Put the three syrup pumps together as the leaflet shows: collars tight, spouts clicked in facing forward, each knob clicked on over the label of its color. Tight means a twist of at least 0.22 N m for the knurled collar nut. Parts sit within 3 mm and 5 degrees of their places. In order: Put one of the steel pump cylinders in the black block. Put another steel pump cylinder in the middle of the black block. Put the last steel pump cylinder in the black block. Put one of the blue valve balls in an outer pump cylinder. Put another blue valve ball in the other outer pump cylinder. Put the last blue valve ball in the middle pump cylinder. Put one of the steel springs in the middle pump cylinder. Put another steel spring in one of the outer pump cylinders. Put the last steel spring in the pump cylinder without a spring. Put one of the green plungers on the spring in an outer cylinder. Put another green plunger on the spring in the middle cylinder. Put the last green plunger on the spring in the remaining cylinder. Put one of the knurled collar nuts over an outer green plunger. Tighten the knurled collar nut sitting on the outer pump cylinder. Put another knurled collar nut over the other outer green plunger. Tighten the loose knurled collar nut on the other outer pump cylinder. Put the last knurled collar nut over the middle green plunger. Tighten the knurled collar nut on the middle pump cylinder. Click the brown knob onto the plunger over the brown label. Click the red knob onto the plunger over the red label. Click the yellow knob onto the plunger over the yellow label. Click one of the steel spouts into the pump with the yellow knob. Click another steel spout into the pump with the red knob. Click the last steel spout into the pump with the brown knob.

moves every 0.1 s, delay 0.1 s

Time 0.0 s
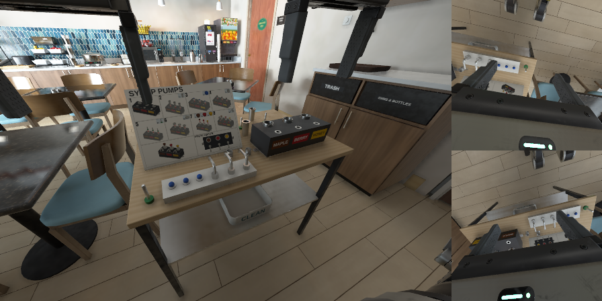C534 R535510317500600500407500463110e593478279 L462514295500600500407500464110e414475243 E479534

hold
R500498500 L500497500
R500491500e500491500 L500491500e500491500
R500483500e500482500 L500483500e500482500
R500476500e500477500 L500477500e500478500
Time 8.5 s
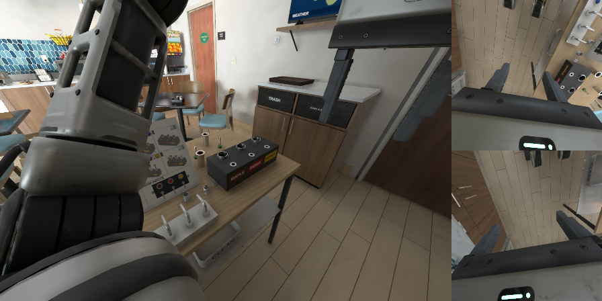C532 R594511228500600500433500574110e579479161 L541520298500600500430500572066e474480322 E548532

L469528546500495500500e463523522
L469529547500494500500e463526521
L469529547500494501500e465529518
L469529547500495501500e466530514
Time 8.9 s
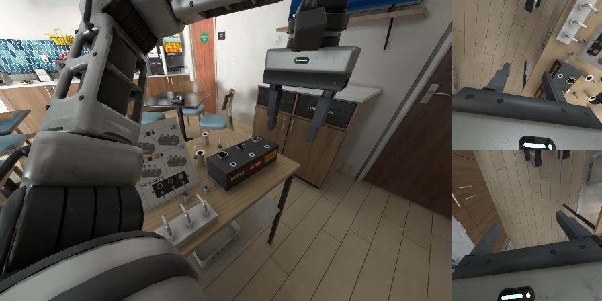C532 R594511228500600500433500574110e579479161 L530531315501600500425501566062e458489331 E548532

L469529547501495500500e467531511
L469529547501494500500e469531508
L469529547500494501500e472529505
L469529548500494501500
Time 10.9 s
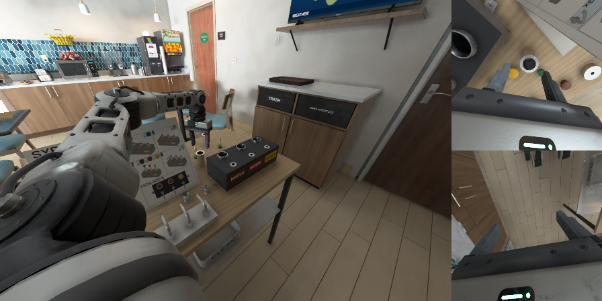C532 R594511228500600500433500574110e579479161 L471590404500600499406500535062e437528341 E548532

hold
hold
L499505500
L498511499
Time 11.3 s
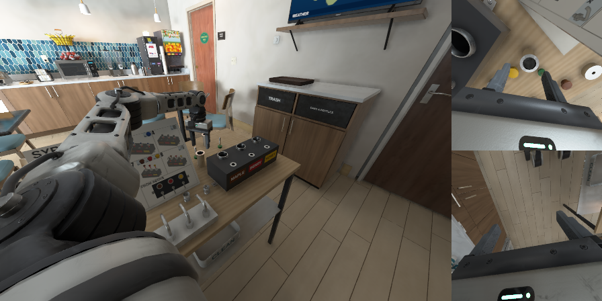C532 R594511228500600500433500574110e579479161 L471591404500600500407500536062e437528341 E548532

L497517499
L497519500
L497517500
L499512500
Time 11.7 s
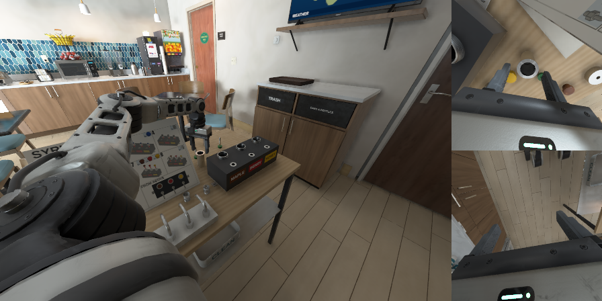C532 R594511228500600500433500574110e579479161 L470597404500600500407500535062e437530341 E548532

L500507500
L500504500
L500502500
hold
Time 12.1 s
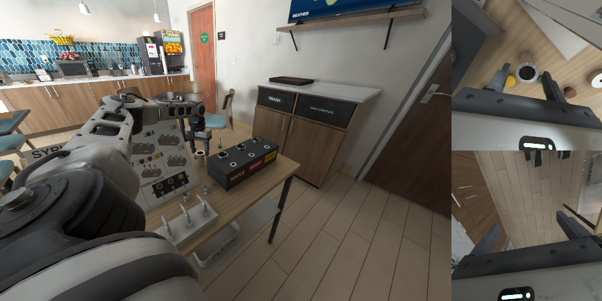C532 R594511228500600500433500574110e579479161 L469601404500600500407500536062e437531342 E548532

hold
L500500500500500500470
hold
hold
hold
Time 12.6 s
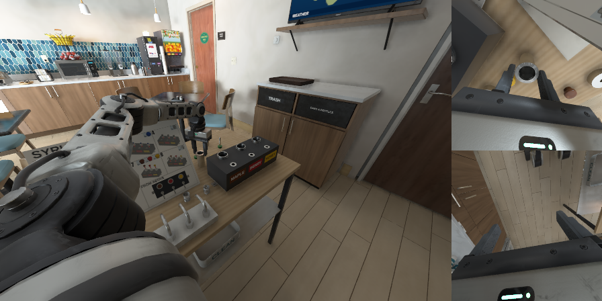C532 R594511228500600500433500574110e579479161 L469601404500600500407500536043e437531342 E548532

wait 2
L500491500
L501481500500499500500
L504468498501497500500
L508459495500494500500e496486496
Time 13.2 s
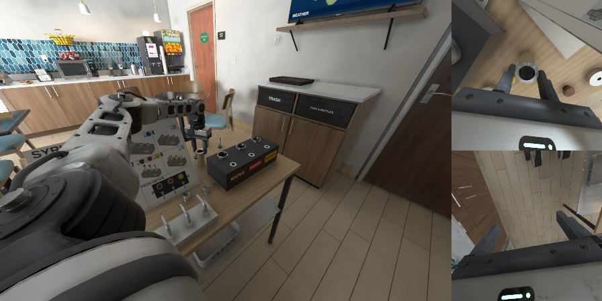C532 R594511228500600500433500574110e579479161 L470597404500600500406500535044e436530341 E548532

L518451490500486500500
L528449485500478500500
L535453480500471500500
L539459478499468500500
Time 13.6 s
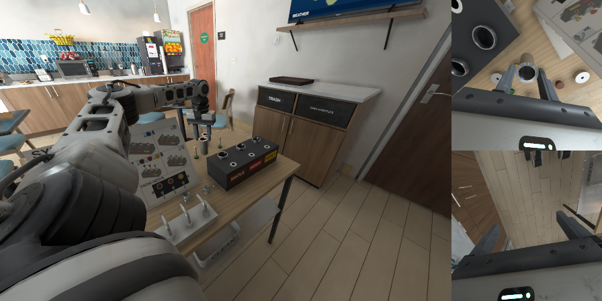C532 R594511228500600500433500574110e579479161 L475581401500600500402500520044e436525340 E548532

L537470479499470500500
L532482481500474500500
L524494486500480500500e509492501
L518503490500485500500e507494501
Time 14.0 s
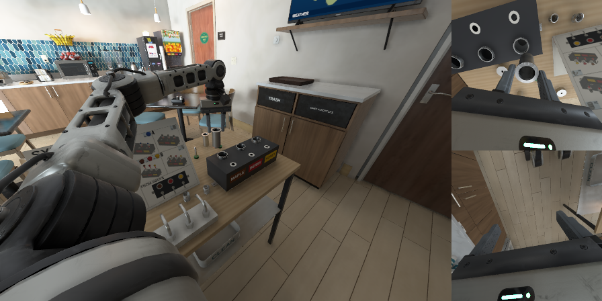C532 R594511228500600500433500574110e579479161 L492565391500600500404500473044e441520341 E548532

L511509494499491499500
L504511498
L500507500500499500500
L500502500
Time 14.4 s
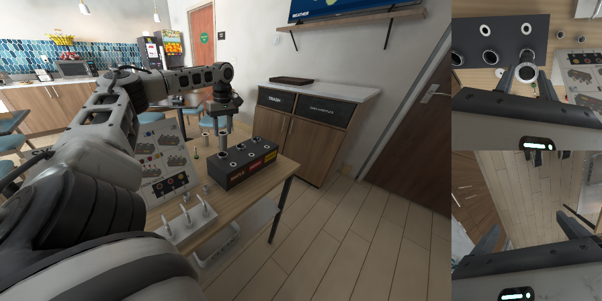C532 R594511228500600500433500574110e579479161 L497567388500600499409500459044e442519342 E548532

hold
hold
L499507500
L499513500
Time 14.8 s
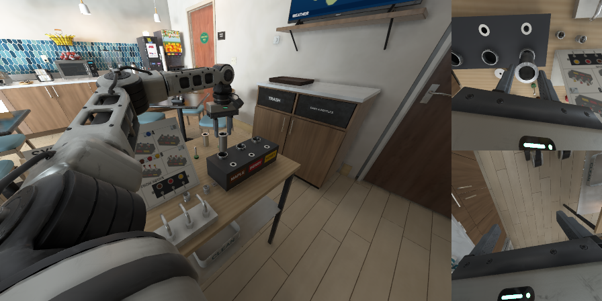C532 R594511228500600500433500574110e579479161 L497568388500600500409500458044e443519342 E548532

L499514500
L499512499
L500515499
L500520500
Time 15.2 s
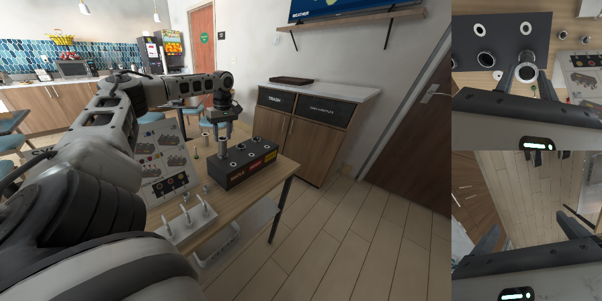C532 R594511228500600500433500574110e579479161 L497574388500600500409500458044e442521342 E548532

L500525500
L500527500
L500523500
L500518500
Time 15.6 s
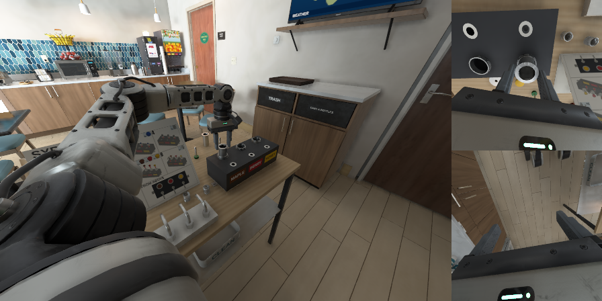C532 R594511228500600500433500574110e579479161 L497584388500600499409500459044e442524342 E548532

L500512500
L500507500
L500503500
hold
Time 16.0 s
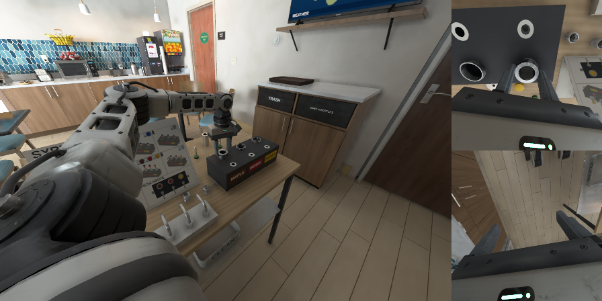C532 R594511228500600500433500574110e579479161 L497590388500600499409500458044e442526343 E548532

hold
L500500500500500500510
hold
hold
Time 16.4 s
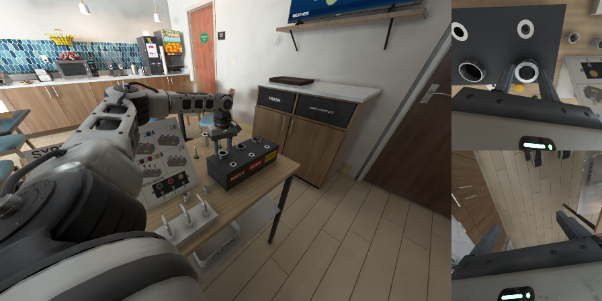C532 R594511228500600500433500574110e579479161 L497590388500600500409500459054e442526343 E548532

hold
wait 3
Le499504500
Le497512500
Le498514501
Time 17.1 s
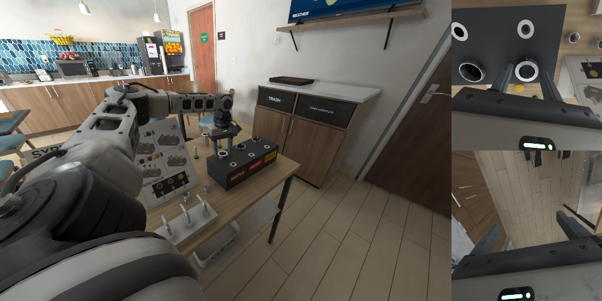C532 R594511228500600500433500574110e579479161 L497590388500600500409500459054e442526343 E548532

Le499512501
Le499512501
L500500500e499513501
Re500500500 Le499512500
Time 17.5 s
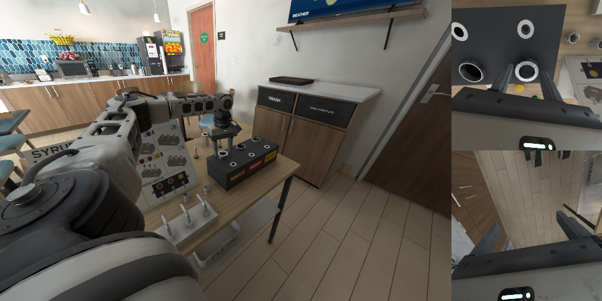C532 R594511228500600500433500574110e579479161 L497590388500600500409500459054e441532343 E548532

Re500500500 Le500512500
Le500511499
L500500500e502513500
Le502513500
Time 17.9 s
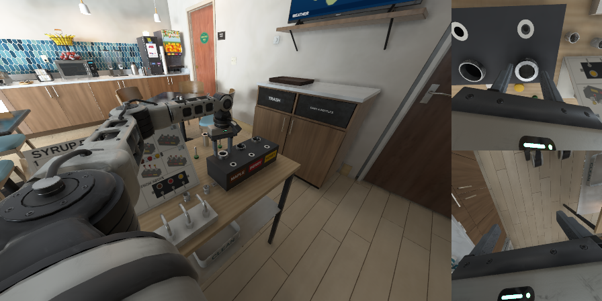C532 R594511228500600500433500574110e579479161 L497590388500600500409500458054e441537343 E548532

Le502512500
Le501512499
Le502513499
Le503514499
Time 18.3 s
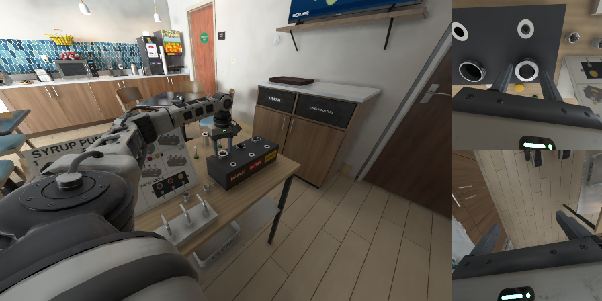C532 R594511228500600500433500574110e579479161 L497590388500600499409500458054e441542343 E548532

Le504515499
hold
hold
hold
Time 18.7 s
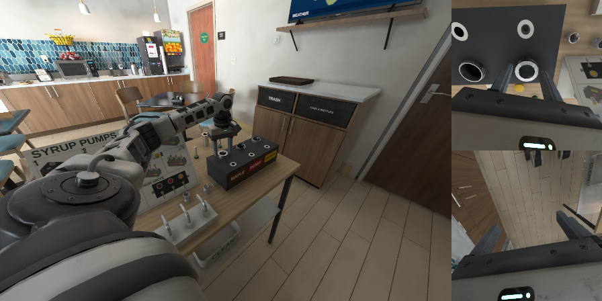C532 R594511228500600500433500574110e579479161 L497590388500600499409500458054e443548342 E548532

L500499499
L498493497500502500500
L494485493500504500500
L486479484499507500500
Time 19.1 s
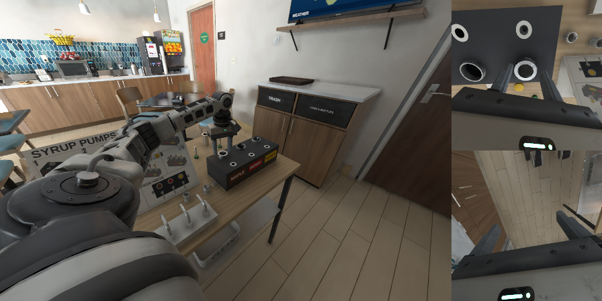C532 R594511228500600500433500574110e579479161 L496588387500600499408500460054e442547342 E548532

L478475474499511499508
L469474466498516499500
L462473461497520500500
L457474459497523500500
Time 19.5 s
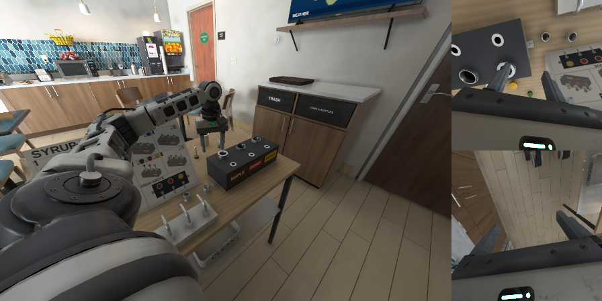C532 R594511228500600500433500574110e579479161 L488579378501600499403500475062e430541338 E548532

L454475459497524500500
L451476462496526500500
L448477465496527501500
L445478469496528501500
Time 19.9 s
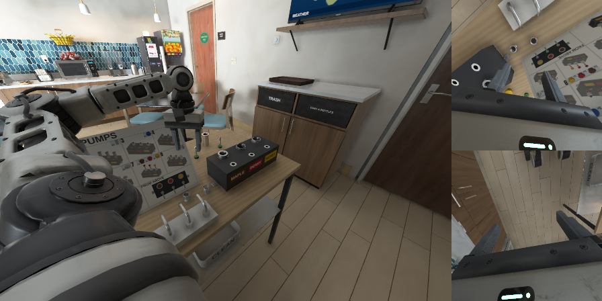C532 R594511228500600500433500574110e579479161 L466567359499600495401500515062e411527323 E548532

L443479472495529501500e474468447
L440479478495530501500e483462445
L438479485496531502500e490465449
L438479492497531502500e493482460
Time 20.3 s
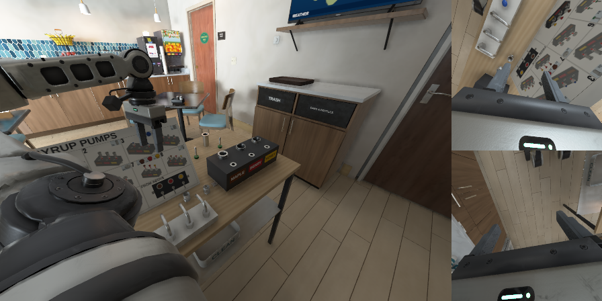C532 R594511228500600500433500574110e579479161 L444559349495599491414500550062e400512300 E548532

L437481499497531503500
L435484506498531503500
L436485513498531503500e500494488
L437486520498531504500e503491497
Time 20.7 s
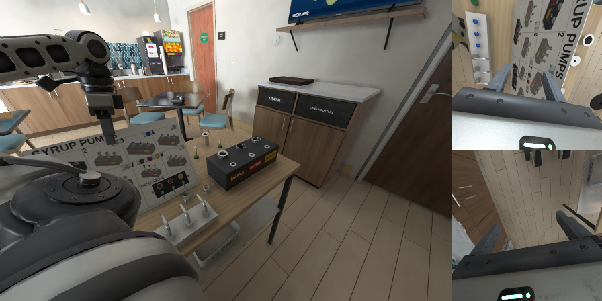C532 R594511228500600500433500574110e579479161 L417551348488599492445500584062e397508287 E548532

L438488525499530505500e503496507
L441491531500529504500
L443493536500528504500
L445496540500526504500
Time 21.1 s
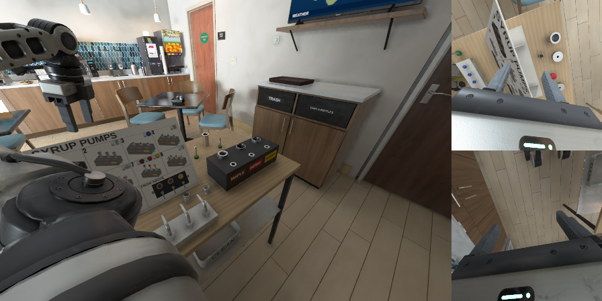C532 R594511228500600500433500574110e579479161 L388545360480598498491500600062e398507289 E548532

L449500541501525504500
L455504539501522503500
L462508535501518503500
L473516527501512503500
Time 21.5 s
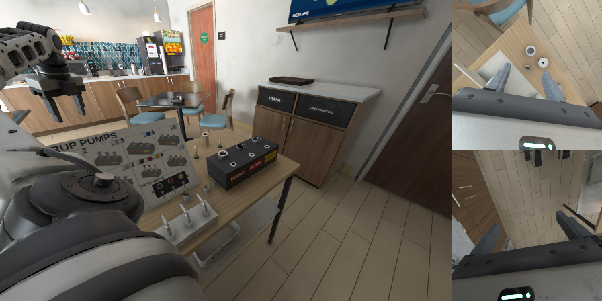C532 R594511228500600500433500574110e579479161 L368545376477597506526500597062e402510304 E548532

L483523518501508502500
L491532510
L497541504
L500552502e488518490
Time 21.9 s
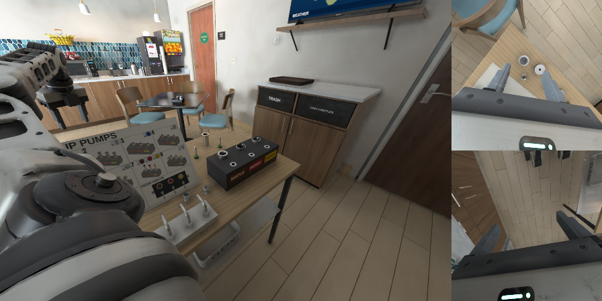C532 R594511228500600500433500574110e579479161 L361554382476597509535500594062e406516314 E548532

L500558501e491516490
L500558500
L500553499
L501542499
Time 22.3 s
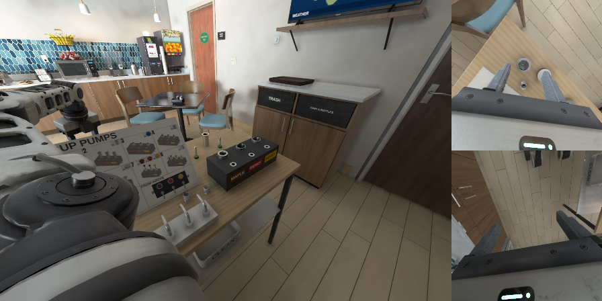C532 R594511228500600500433500574110e579479161 L361578382476597509535500594062e402524310 E548532

L501532500
L500524500
L500519500
L499511500
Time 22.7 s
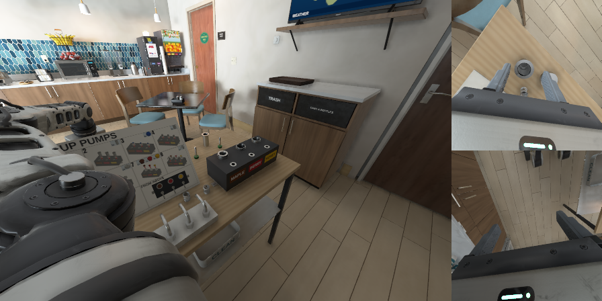C532 R594511228500600500433500574110e579479161 L362594382476597509535500594062e401528311 E548532

L500504500
hold
hold
L500502498
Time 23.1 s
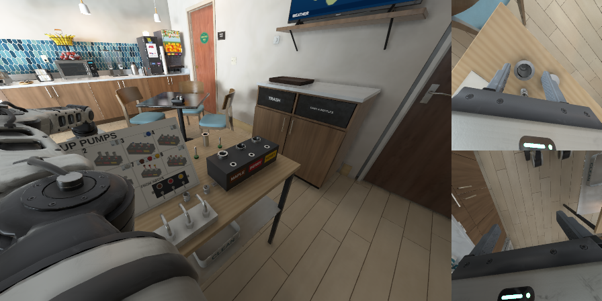C532 R594511228500600500433500574110e579479161 L362596382476597509535500594062e402529312 E548532

L501506497
L501509497
L501510498
L500507499
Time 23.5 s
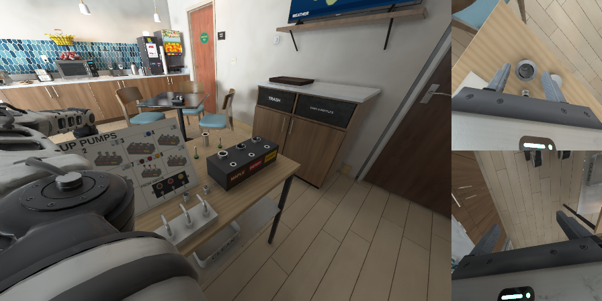C532 R594511228500600500433500574110e579479161 L362599381476597509535500594062e401529311 E548532

L500504500
L500502500
hold
hold
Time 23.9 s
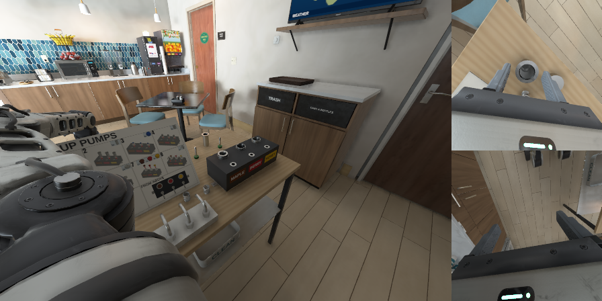C532 R594511228500600500433500574110e579479161 L362600381476597509535500594062e401530311 E548532

L500500500500500500471
hold
hold
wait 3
L500491500
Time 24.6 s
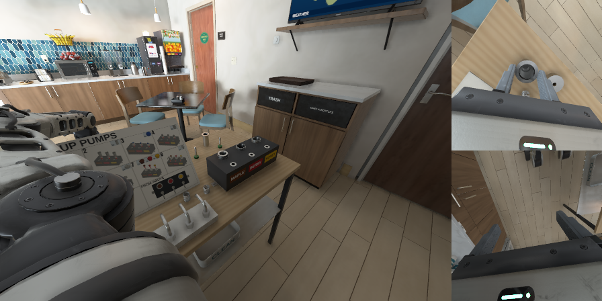C532 R594511228500600500433500574110e579479161 L362600381476597509535500594043e401530311 E548532

L500480500
L499467500
L500458500
L500455500
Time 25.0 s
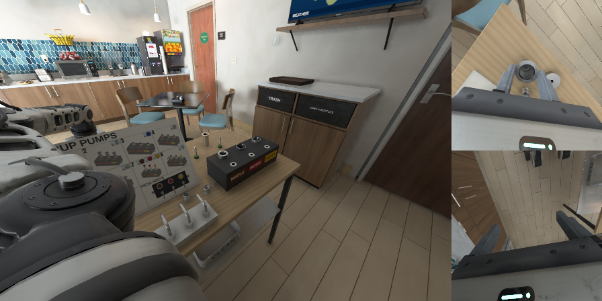C532 R594511228500600500433500574110e579479161 L362592381476597509535500594043e401528310 E548532

L501456500
L507463504500501500500
L514470509500502500500
L527475517500505500500
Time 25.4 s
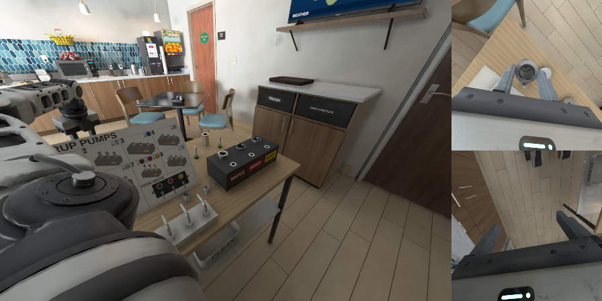C532 R594511228500600500433500574110e579479161 L363574382476597509536500593043e401522309 E548532

L540478524500506500500
L551481528500508500500
L556483529500509500500
L559485528501509500500
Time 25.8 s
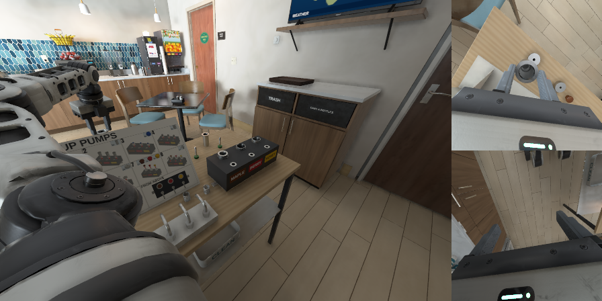C532 R594511228500600500433500574110e579479161 L379564391477597511544500590043e405520315 E548532

L561488527501509500500
L561490525500509500500
L560493522500509500500
Re500500500 L561494519500509499500e539541535
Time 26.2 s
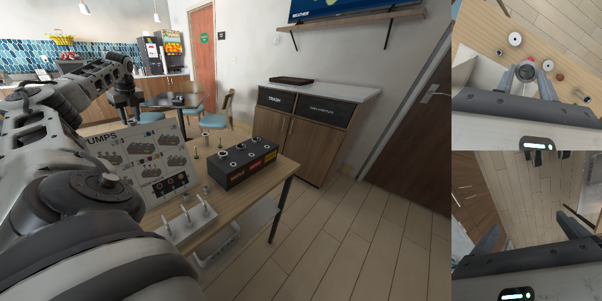C532 R594511228500600500433500574110e579479161 L401559401478597514554500584043e413526326 E548532

L563494517500509499500
L573488517501511500500
L575491514501511501500e543507522
L567496509500510500500e533498515
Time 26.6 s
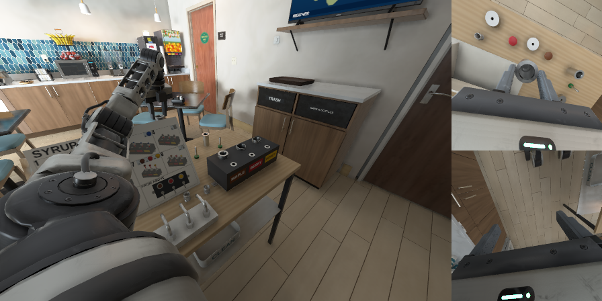C532 R594511228500600500433500574110e580479161 L428557409481597516565500576043e431538339 E548532

L566498507500510499500e531495512
L567499504500510499500e532497510
L568500501500510500500e535499509
L567501498500509500500e537501507
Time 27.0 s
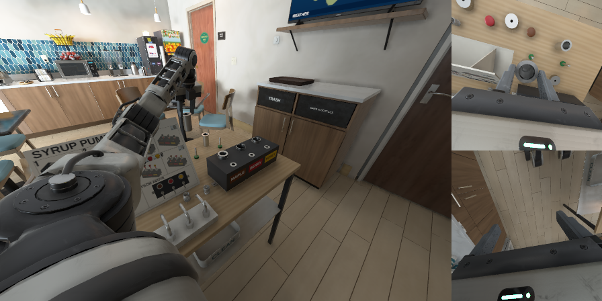C532 R594511228500600500433500574110e579479161 L460555413483597519577500564043e445538344 E548532

L567503496500509500500e537500505
L567506493500509499500
L566508491500509499500
L561511490501509500500
